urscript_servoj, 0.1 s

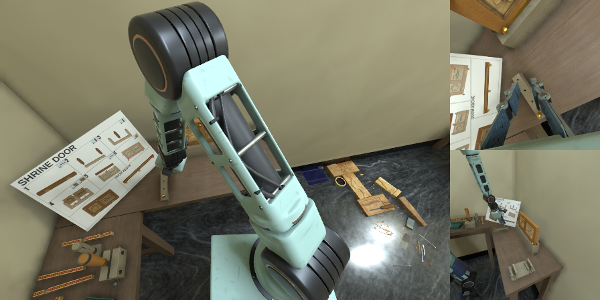R joints -42 42 2 121 15 -9 -138, 410 358 107, 33 29 -90, -19 -91 -36, 26. Torso joints 426. Base. Camera -6 132 793, 60 -2 -80, -3 -100 0
servoj([-0.7363, 0.7349, 0.0364, 2.1133, 0.2692, -0.1615, -2.4046])
rq_move(208)
set_torso([0.426])
set_base([0.000, 0.000, 0.0000])

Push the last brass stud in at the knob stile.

servoj([-0.8401, 0.7486, -0.0239, 2.0347, 0.3278, 0.0655, -2.3487])
